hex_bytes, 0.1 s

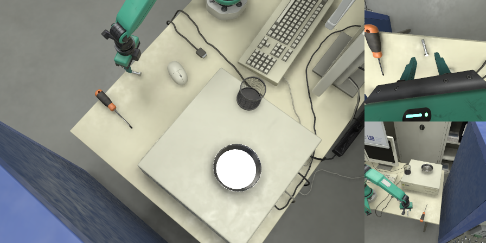R -217 1205 600, 0 100 0, 36 0 93, 46. Camera 1289, -2 96 30, 100 2 0

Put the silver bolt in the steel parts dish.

8017FF83480080080094F
